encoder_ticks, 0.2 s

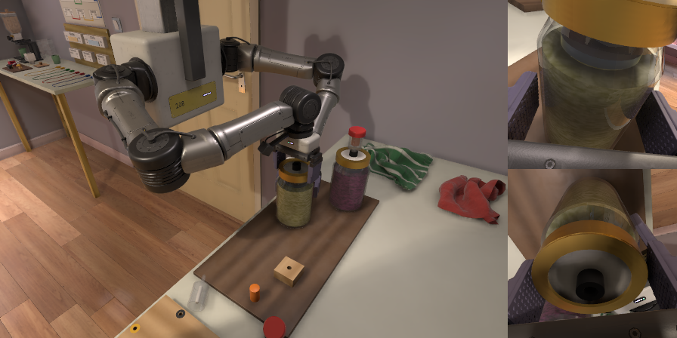R joints 81 26 -76 97 -97 100 165, 529 -80 170, 0 0 -100, -100 9 0, 94. L joints 86 25 -123 102 -74 -29 -24, 520 -52 94, 37 -92 -11, -93 -37 0, 94. Torso joints 418. Base. Camera 856 -674 595, -52 67 -53, 80 60 -2
2968,2341,1180,3149,943,3189,3922,94,3022,2338,653,3213,1207,1714,1773,94,418,0,0,2048

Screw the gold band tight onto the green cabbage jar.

2972,2341,1176,3146,946,3187,3818,94,3022,2337,653,3213,1208,1714,1772,94,418,0,0,2048
